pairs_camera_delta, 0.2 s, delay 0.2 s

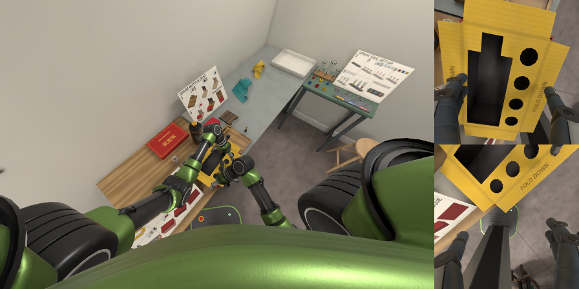R 38 208 781, 0 47 88, 95 -27 14, 126, tips 0 -74 145, 12 73 146, -12 73 146. L 36 66 935, 0 48 88, 87 44 -24, 126, tips 0 74 146, 12 -73 147, -12 -73 147. Base. Camera 1783, 0 -48 -88

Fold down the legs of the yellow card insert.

R: position x=-29 y=-16 z=+72 rotation rx=-0.2 ry=+0.0 rz=-0.1 thumb thumb_x=+0 thumb_y=+0 thumb_z=+0 middle middle_x=+0 middle_y=+0 middle_z=+0 | L: position x=-23 y=-61 z=+26 rotation rx=+0.1 ry=-13.9 rz=-25.6 thumb thumb_x=+0 thumb_y=+0 thumb_z=+0 index index_x=+0 index_y=+0 index_z=+0 middle middle_x=+0 middle_y=+0 middle_z=+0 | base forward=+0 left=+0 turn_left=+0.0
